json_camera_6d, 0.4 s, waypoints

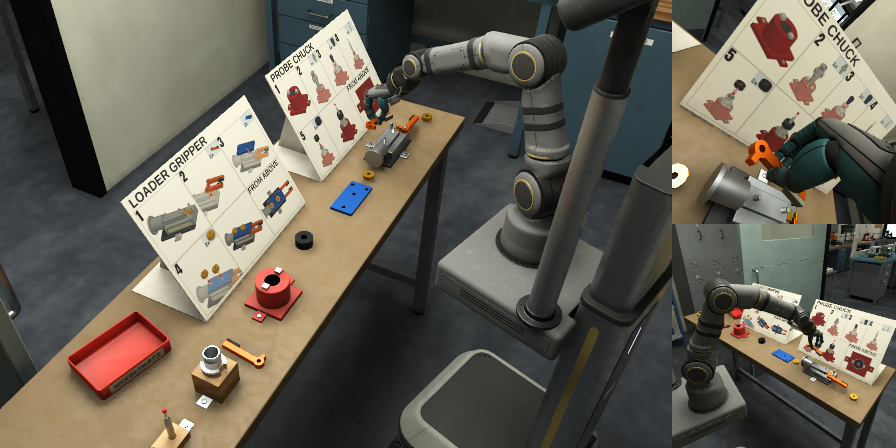R 102 -267 1670, -1 74 67, -74 -46 49, 8, tips 13 28 104, 17 48 105, 3 49 105. Base. Camera 1048, 1 -74 -67
{"arm": {"position": [0.102, -0.267, 1.670], "rotation": [-0.672, 0.492, -0.553, -0.740, -0.457, 0.493], "gripper": 0.008, "thumb": [0.013, 0.028, 0.104], "index": [0.017, 0.048, 0.105], "middle": [0.003, 0.049, 0.105]}, "base": [0.000, 0.000, 0.000]}

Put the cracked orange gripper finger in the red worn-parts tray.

{"arm": {"position": [0.102, -0.267, 1.670], "rotation": [-0.672, 0.495, -0.551, -0.740, -0.457, 0.493], "gripper": 0.000, "thumb": [0.014, 0.045, 0.098], "index": [0.017, 0.037, 0.101], "middle": [0.003, 0.044, 0.103]}, "base": [-0.015, 0.092, -0.003]}
